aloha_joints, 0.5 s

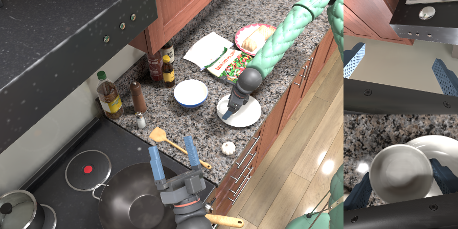R joints -36 129 44 131 -87 62 72, 637 -235 74, 36 0 -93, -1 -100 -1, 89. L joints 61 32 0 116 -95 40 -40, 684 285 549, 43 -69 58, 43 72 54, 110. Torso joints 509. Camera 504 674 1212, 25 -57 -79, -95 -30 -8
[1.061, 0.550, -0.001, 2.019, -1.655, 0.694, -0.701, 1.00, -0.629, 2.255, 0.769, 2.291, -1.520, 1.086, 1.258, 0.81, 0.509]

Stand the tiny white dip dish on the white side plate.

[1.061, 0.550, -0.001, 2.017, -1.654, 0.694, -0.703, 1.00, -0.576, 2.137, 0.687, 2.387, -1.602, 1.132, 1.318, 0.70, 0.508]
